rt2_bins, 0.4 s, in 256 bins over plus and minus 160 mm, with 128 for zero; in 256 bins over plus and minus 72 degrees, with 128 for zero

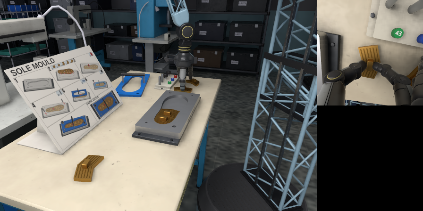R 346 -276 33, 0 0 -100, -44 -90 0, 12, tips 0 -20 176, 30 119 162, 0 15 177, -30 118 163. Camera 773 834 454, -23 -88 -42, -97 26 0

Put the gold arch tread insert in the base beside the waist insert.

0 128 129 141 128 128 128 254 128 128 128 128 124 130 128 129 129 128 120 134
